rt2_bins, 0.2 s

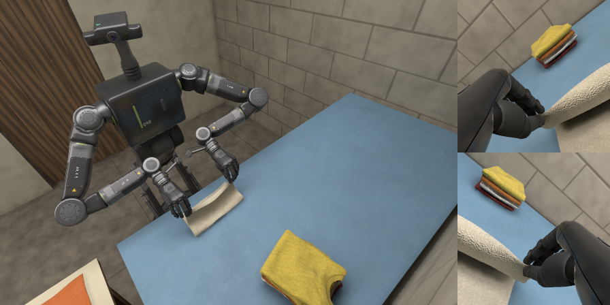R 391 -109 894, 43 0 -90, 90 0 43, 0, tips 15 39 126, 22 53 126, 4 53 126, -13 47 122, -28 49 109. L 390 114 896, 43 0 -90, -90 0 -43, 0, tips 16 -37 125, 22 -51 126, 5 -49 127, -13 -47 122, -28 -49 109. Base. Camera 956 -282 1712, -59 42 -69, 65 75 -9

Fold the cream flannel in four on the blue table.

0 118 128 121 128 122 128 255 128 128 128 128 128 128 128 128 128 128 128 128 128 128 128 118 128 121 128 122 128 255 128 128 128 128 128 128 128 128 128 128 128 128 128 128 128 128 128 128
